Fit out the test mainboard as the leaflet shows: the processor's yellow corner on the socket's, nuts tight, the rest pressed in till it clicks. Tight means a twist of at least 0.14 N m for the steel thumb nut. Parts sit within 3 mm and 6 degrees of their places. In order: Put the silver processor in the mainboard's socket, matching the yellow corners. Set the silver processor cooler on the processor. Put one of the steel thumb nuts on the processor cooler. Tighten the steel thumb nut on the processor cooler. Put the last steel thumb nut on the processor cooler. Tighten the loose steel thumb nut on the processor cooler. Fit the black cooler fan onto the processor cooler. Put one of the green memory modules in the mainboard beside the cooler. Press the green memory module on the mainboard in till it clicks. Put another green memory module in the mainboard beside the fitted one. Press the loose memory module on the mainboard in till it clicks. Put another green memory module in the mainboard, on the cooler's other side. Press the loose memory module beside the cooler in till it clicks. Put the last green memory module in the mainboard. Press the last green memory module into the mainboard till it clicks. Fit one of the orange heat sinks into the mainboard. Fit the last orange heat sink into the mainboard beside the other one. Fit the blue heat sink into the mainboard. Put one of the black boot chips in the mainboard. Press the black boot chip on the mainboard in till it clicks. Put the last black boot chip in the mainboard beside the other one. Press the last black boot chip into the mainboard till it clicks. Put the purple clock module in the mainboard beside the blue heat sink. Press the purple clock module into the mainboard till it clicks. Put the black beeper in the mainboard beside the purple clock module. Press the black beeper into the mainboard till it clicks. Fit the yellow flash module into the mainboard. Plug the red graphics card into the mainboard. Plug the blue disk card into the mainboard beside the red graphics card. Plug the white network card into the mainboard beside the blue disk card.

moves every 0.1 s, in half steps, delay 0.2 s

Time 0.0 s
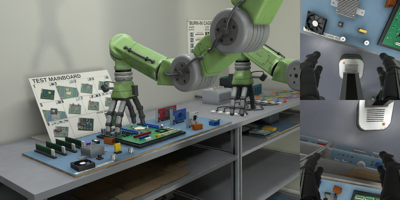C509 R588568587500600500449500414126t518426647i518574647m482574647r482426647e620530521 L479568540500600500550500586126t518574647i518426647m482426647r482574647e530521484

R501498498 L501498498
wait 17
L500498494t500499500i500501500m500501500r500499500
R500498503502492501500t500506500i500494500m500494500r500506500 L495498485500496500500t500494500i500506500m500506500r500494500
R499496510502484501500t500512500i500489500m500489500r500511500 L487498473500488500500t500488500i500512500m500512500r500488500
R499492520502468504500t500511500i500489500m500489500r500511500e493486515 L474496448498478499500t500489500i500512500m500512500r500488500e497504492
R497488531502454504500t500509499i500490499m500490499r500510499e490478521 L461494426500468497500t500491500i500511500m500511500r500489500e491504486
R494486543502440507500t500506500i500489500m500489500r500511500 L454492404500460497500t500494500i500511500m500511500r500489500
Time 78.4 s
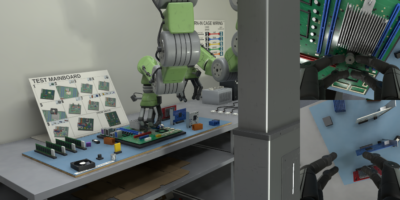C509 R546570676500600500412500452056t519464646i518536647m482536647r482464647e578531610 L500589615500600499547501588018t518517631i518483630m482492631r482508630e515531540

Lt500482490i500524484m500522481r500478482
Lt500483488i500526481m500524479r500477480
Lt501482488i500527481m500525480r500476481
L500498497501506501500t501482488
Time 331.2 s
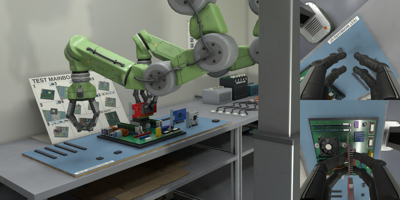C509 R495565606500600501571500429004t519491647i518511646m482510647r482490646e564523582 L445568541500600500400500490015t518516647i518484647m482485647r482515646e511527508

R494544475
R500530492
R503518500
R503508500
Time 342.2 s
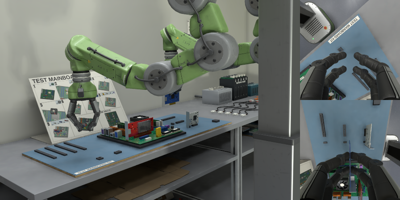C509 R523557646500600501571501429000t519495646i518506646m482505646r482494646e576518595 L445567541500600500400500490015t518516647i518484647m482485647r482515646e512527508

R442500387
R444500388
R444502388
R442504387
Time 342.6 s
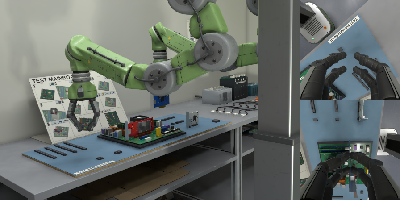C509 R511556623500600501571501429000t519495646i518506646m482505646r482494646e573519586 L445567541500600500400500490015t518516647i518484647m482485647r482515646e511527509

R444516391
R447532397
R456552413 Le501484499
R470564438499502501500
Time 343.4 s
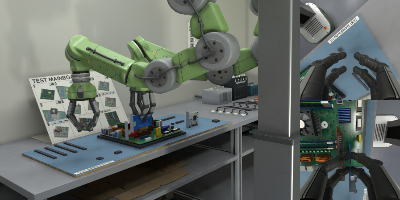C509 R492571588501600501570500429000t519495646i518506646m482505646r482494646e564529574 L445567541500600500400500490015t518516647i518484647m482485647r482515646e512525508

hold
R503502500
hold
hold
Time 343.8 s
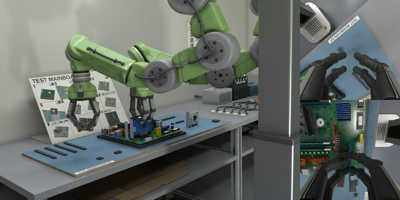C509 R492575588500600500570500429000t519495646i518506646m482505646r482494646e565532574 L445567541500600500400500490015t518516647i518484647m482485647r482515646e512525508

hold
hold
R504498501
hold
R504498501
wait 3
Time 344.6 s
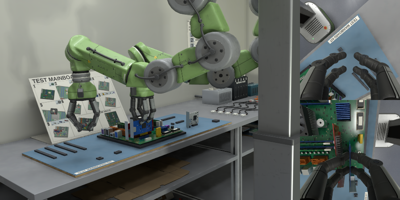C509 R492575588500600500570500429000t519495646i518506646m482505646r482494646e565533574 L445567541500600500400500490015t518516647i518484647m482485647r482515646e512525508

R501500501497498497500
R501500501496498496500
hold
R503500500
R503506500
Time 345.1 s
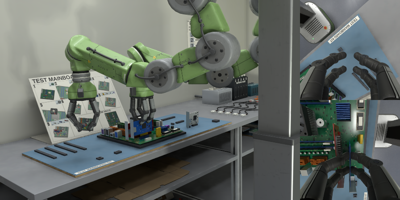C509 R492576589502600499571498429000t519495646i518506646m482505646r482494646e564532575 L445567541500600500400500490015t518516647i518484647m482485647r482515646e512525508

R504510498
R503510500
R503510500
Rt500519490m500474485r500526483
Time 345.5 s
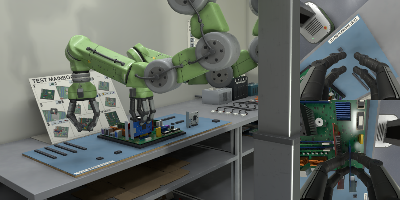C509 R492577589502600498571497429000t519495646i518506646m482505646r482494646e564532575 L445567541500600500400500490015t518516647i518484647m482485647r482515646e512525508

hold
hold
hold
R503504500
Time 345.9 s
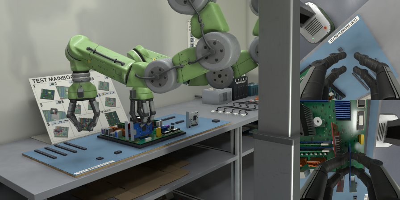C509 R492578588502600499571498429000t519495646i518506646m482506646r482494645e564533575 L445567541500600500400500490015t518516647i518484647m482485647r482515646e512525508

R506510500
R506514500
R507520498
R508524500
R508526500
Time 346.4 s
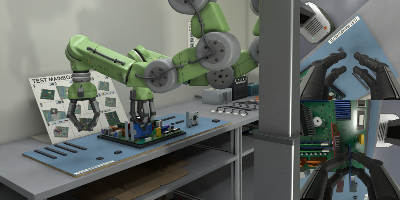C509 R492578588501600499571498429000t519495646i518506646m482506646r482495645e565533574 L445567541500600500400500490015t518516647i518484647m482485647r482515646e512525508

R508528500t500520489m500473483r500525485
hold
hold
hold
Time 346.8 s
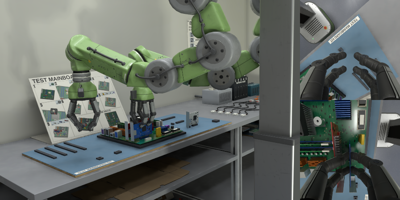C509 R492579588500600499571500429000t519495646i518506646m482506646r482495645e565534574 L445567541500600500400500490015t518516647i518484647m482485647r482515646e512525508

R506516500t500510495i500485493m500485493r500513493
R503504500t500499500i500499500m500499500r500500501
R503500500i500501500m500501500r500499500
R503496500t500499500i500501500m500501500r500499500
R504486501t500499499i500501499m500501499r500498499
R509474505t500498499i500502499m500502499r500497499
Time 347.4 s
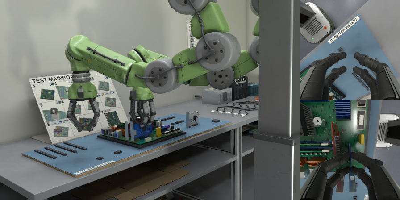C509 R492578588501600499571498429000t519493647i518508647m482507646r482494646e565533574 L445568541500600500400500490015t518516647i518484647m482485647r482515646e512525508

R523464522t500493500i500507500m500507500r500492500
R543464541m500507501r500492501
R567474564r500495501
R581486580
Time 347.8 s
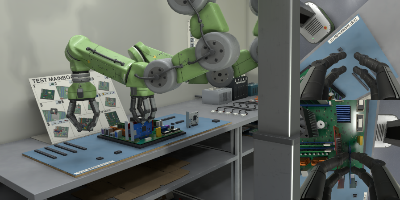C509 R494574590502600499571498429004t519490646i518510646m482510646r482490645e566531575 L445567541500600500400500490015t518516647i518484647m482485647r482515646e512525508

R588496587501500499500
R590500588503500500500t500499500
R590500589
R590500589
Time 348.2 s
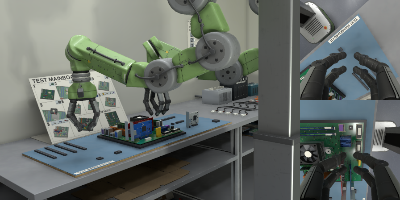C509 R509570606501600499571498429014t519485646i518515647m482515647r482485646e576530578 L445567541500600500400500490015t518516647i518484647m482485647r482515646e512525508

R590500589r500499500e537486510 Le499502501
R588500587503500500500
R587500589
R588504587
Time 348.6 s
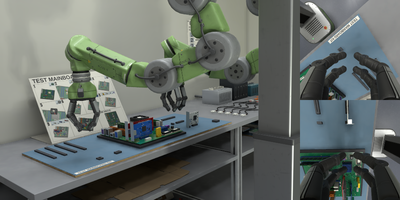C509 R527570624501600499571499429015t519484646i518515647m482515647r482485646e585530580 L445567541500600500400500490015t518516647i518484647m482485647r482515646e512525508

R577510576
R564518564
R540524539
R522526521503500500500
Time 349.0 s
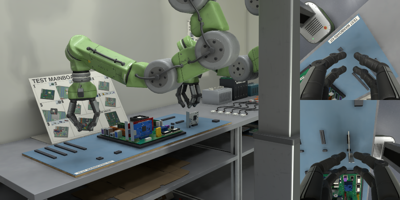C509 R543571641500600499571500429015t519484646i518515647m482515647r482484646e590529584 L445567541500600500400500490015t518516647i518484647m482485647r482515646e512525508

R509520505
R503512500
hold
hold
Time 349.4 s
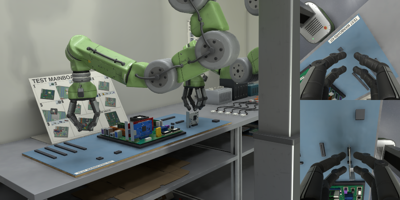C509 R549576647500600500571500429015t519484646i518515647m482515647r482484646e591531585 L445567541500600500400500490015t518516647i518484647m482485647r482515646e512525508

hold
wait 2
R501500496
hold
hold
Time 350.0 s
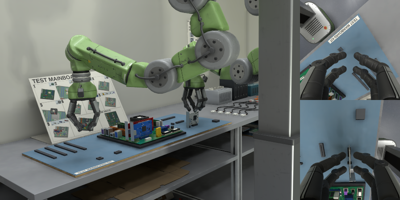C509 R549577647500600500571500429015t519484646i518515647m482515647r482484646e591531585 L445567541500600500400500490015t518516647i518484647m482485647r482515646e512525508

hold
R500510500
R499520501
R500522500e497520503
R500520500e499520501
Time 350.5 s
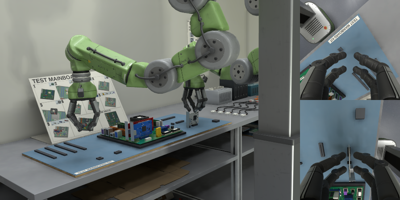C509 R549578647500600500571500429015t519484646i518515647m482515647r482484646e591532585 L445567541500600500400500490015t518516647i518484647m482485647r482515646e512525508

R501514499e500512500
R501506499
hold
hold
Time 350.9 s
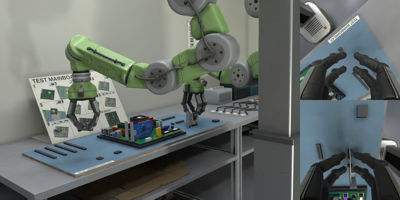C509 R548582647500600500571500429015t519484646i518515647m482515647r482484646e591535585 L445567541500600500400500490015t518516647i518484647m482485647r482515646e512526508

hold
Rt500505500i500495500m500495500r500504500
hold
Rt500505500i500495500m500495500r500504500
Rt500505500i500495500m500495500r500505500
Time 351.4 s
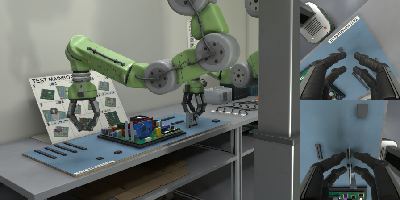C509 R549582647500600500571500429013t519485646i518515647m482515647r482485646e591535585 L445567541500600500400500490015t518516647i518484647m482485647r482515646e512526508

Rt500505500i500495500m500495500
Rt500505500i500495500m500495500r500505500
Rt500502500i500495500m500496500r500505500
Rt500500499i500500499m500499499r500505500
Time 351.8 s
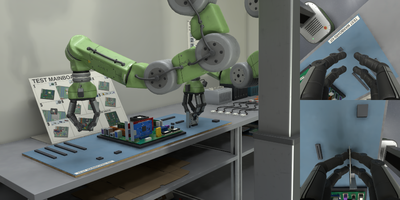C509 R549582647500600500571500429000t519492647i518509647m482508647r482490646e591535585 L445567541500600500400500490015t518516647i518484647m482485647r482515646e512526508

R501498499t500508496i500488494m500488494r500510495
R501496499t500516492i500478488m500478488r500520489
R501488499t500521489i500471482m500470482r500527483
R501480499
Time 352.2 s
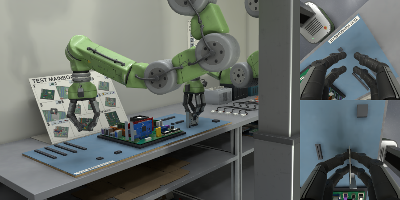C509 R549582647500600500571500429000t519493646i518507647m482507647r482493647e591535585 L445567541500600500400500490015t518516647i518484647m482485647r482515646e512526508

R500464497m500472483r500526484
R497444492
R485430478
R469430457
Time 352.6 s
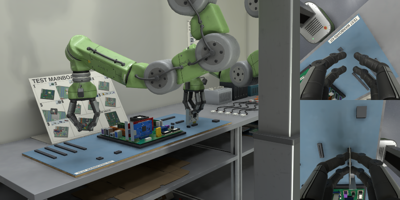C509 R548578647500600501571500429000t519495646i518506646m482505646r482494646e591533585 L445567541500600500400500490015t518516647i518484647m482485647r482515646e512526508

R449444435
R433470414e490474476 Le499502501
R423490401497500500500
R420498399
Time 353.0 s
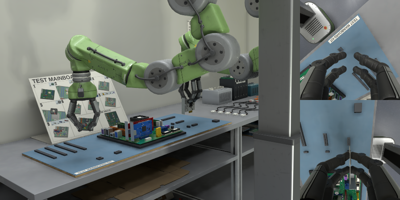C509 R542565639500600501571501429000t519495646i518506646m482505646r482494646e590527583 L445567541500600500400500490015t518516647i518484647m482485647r482515646e512526508

R420500399
R421500400
R423500398
R423500398
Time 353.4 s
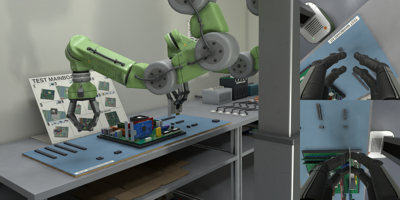C509 R526564619501600501571500429000t519495646i518506646m482505646r482494646e586526578 L445567541500600500400500490015t518516647i518484647m482485647r482515646e512526508

R421500397
R420502399
R427514408
R443534426
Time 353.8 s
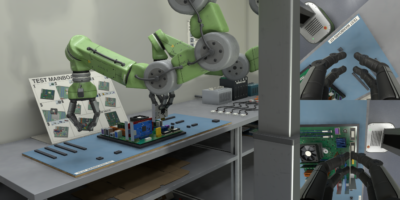C509 R509564598501600501571500429000t519495646i518506646m482505646r482494646e578527575 L445567541500600500400500490015t518516647i518484647m482485647r482515646e512526508

R462544450
R481544474
R494532492
R503520500
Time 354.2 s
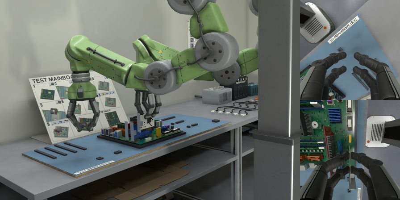C509 R497570582501600501571500429000t519495646i518506646m482505646r482494646e569530572 L445567541500600500400500490015t518516647i518484647m482485647r482515646e512526508

R504508501
hold
hold
hold
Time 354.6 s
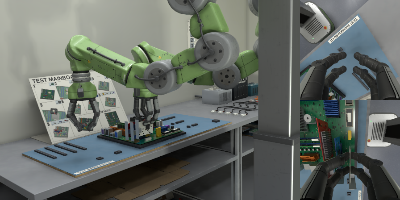C509 R496575581500600500571500429000t519495646i518506646m482505646r482494646e569533571 L445567541500600500400500490015t518516647i518484647m482485647r482515646e512526508

hold
hold
R503498503
hold
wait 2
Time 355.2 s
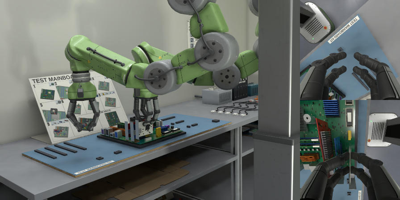C509 R496575581500600500571500429000t519495646i518506646m482505646r482494646e569534571 L445567541500600500400500490015t518516647i518484647m482485647r482515646e512526508

R503500500497500497500
R503500500496498496500
hold
R503500500499498499500
R504506498
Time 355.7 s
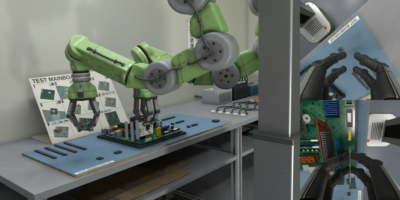C509 R496575582502600499571498429000t519495646i518506646m482505646r482494646e569533572 L445567541500600500400500490015t518516647i518484647m482485647r482515646e512526508

R504512498t500518490i500472483m500473483r500527483
R503512500
R503508500
R503504500
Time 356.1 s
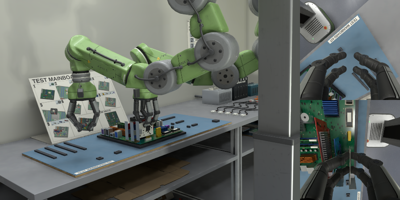C509 R496577581503600498571497430000t519495646i518506646m482505646r482494646e568533572 L445567541500600500400500490015t518516647i518484647m482485647r482515646e512526508

hold
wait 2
R503504500
R504510498
R506514500
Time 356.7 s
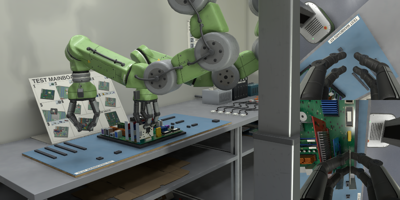C509 R496578581502600498571497430000t519495646i518506646m482505646r482494646e569534572 L445567541500600500400500490015t518516647i518484647m482485647r482515646e512526508

R506520500
R506522500
R508526500t500519489m500472483r500525484
hold
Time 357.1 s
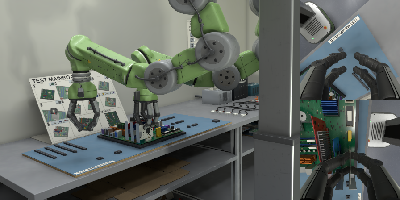C509 R496579581501600498571498430000t519495646i518506646m482505646r482494646e569535572 L445567541500600500400500490015t518516647i518484647m482485647r482515646e512526508

R508526500
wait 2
R506514500t500510495i500485493m500485493r500513493
R503504500t500501500i500499500m500499500r500501500
R503500500t500499500i500501500m500501500r500499500
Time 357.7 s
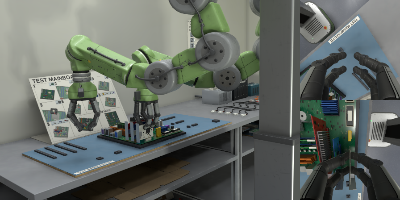C509 R496579581500600499571499430000t519495646i518506646m482505646r482494646e569535572 L445567541500600500400500490015t518516647i518484647m482485647r482515646e512526508

R501494501t500499500i500501500m500501500r500499500
R504484501500502497500t500498499i500501499m500501499r500498499
R507470504500504500500t500498499i500502499m500502499r500497499
R523454522500510500500t500497499i500503499m500503499r500496499
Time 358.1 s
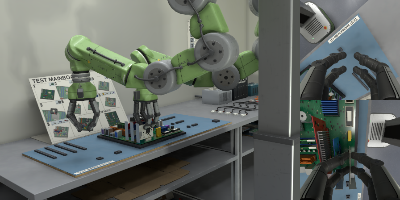C509 R496578581502600498572497430000t519493646i518508647m482508647r482493646e569534572 L445568541500600500400500490015t518516647i518484647m482485647r482515646e512526508

R545446543500516500500t500498500i500503500m500503500r500497500
R568454568500524500500t500498501m500503501r500498501
R585470584500530500500i500501501r500499501
R593486594501536499500t500499501i500501501r500499501
